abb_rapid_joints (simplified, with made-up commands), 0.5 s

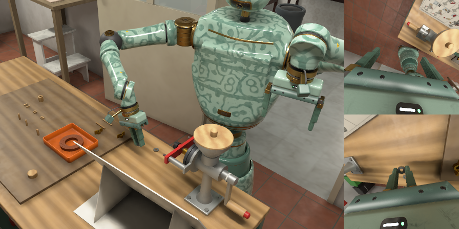R joints 90 55 -97 104 -107 71 41, 487 -216 68, 8 33 -94, -24 -91 -34, 19. L joints 127 38 -95 73 163 -140 92, 528 266 379, 0 0 -100, 0 -100 0, 110. Torso joints 328. Base. Camera 1316 300 879, -74 -35 -57, -45 89 4
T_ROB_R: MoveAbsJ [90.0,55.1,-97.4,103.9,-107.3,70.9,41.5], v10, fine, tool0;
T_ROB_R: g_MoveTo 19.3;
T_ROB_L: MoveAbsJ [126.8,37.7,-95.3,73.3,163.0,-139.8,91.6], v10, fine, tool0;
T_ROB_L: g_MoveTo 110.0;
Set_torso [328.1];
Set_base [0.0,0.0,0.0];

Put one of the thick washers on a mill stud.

T_ROB_R: MoveAbsJ [80.0,55.5,-85.5,98.4,-87.8,55.9,30.9], v150, fine, tool0;
T_ROB_R: g_MoveTo 0.0;
